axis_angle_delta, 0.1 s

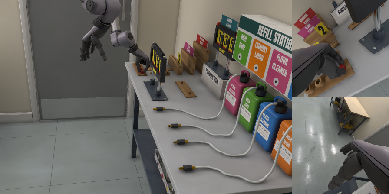R 522 17 1024, 22 9 -97, -74 -63 -23, 96, tips 15 -12 123, 26 105 124, 5 106 125, -16 106 122, -40 102 103. L 132 381 788, 0 0 -100, -14 -99 0, 13, tips 14 -33 125, 22 -61 126, 5 -60 125, -11 -40 59, -27 -38 54. Base. Camera 1720 -200 1453, -83 32 -45, 33 94 6

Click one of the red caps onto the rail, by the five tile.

right position: 0.0 0.0 0.0
left position: 0.0 -0.2 2.1; rotation: -0.01 -0.02 -1.00 1.0; gripper: 0.0; thumb: 0.2 -1.5 -0.4; index: -0.1 0.8 -0.3; middle: 0.0 0.6 -0.3; ring: 0.0 0.0 -0.2; little: 0.0 -0.1 -0.1
base: 0.0 0.0 0.0
